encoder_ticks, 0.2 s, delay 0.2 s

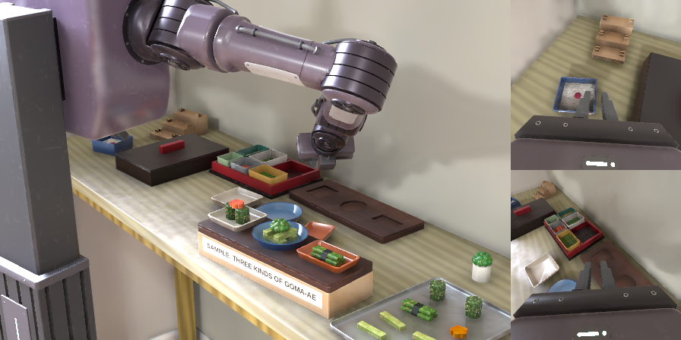R joints 54 80 -89 119 -12 -4 -114, 476 -187 118, 54 56 -62, 72 -70 0, 17. L joints 69 92 -117 112 3 -29 -89, 455 448 57, 69 15 -71, 14 -99 -7, 20. Torso joints 818. Base. Camera -832 -1171 733, 70 62 -36, 66 -75 -3
2664,2953,1040,3402,1911,1998,752,17,2834,3092,718,3325,2077,1716,1039,20,818,0,0,2048

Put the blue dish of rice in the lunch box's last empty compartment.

2659,2949,1036,3397,1919,1998,747,17,2826,3036,697,3265,2107,1727,1056,20,823,0,0,2048
